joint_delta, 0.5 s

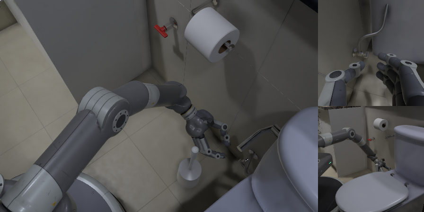R joints -66 84 -7 60 -80 75 -148, 572 454 235, 72 -45 -53, -57 -82 -8, 33, tips 0 -29 176, 30 27 178, 0 27 178, -30 27 178. Torso joints 280. Camera 414 70 1297, -8 45 -89, 99 13 -3

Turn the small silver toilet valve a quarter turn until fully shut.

R475437528533500544471538t500481500i500519500m500519500r500519500 T502
